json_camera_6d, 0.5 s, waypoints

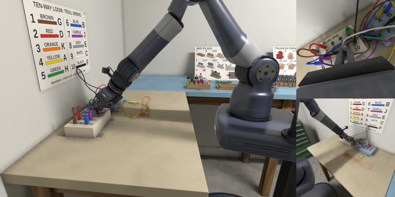R -202 40 767, -60 64 47, 37 -29 88, 11. Base. Camera 349, -1 -95 -32
{"arm": {"position": [-0.202, 0.040, 0.767], "rotation": [-0.705, -0.706, 0.066, 0.375, -0.292, 0.880], "gripper": 0.011}, "base": [0.000, 0.000, 0.000]}

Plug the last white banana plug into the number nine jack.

{"arm": {"position": [-0.202, 0.046, 0.769], "rotation": [-0.715, -0.696, 0.071, 0.374, -0.294, 0.879], "gripper": 0.000}, "base": [0.000, 0.000, 0.000]}
